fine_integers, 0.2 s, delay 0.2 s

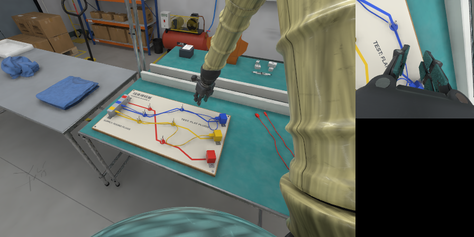R 800 -257 110, 35 -1 -94, 38 -91 15, 36. Camera 130 -14 660, 69 -11 -71, -16 -99 0
79984,-25697,10987,29481,6303,5219,3564

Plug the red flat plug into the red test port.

77187,-37371,10993,29642,3972,4937,3564
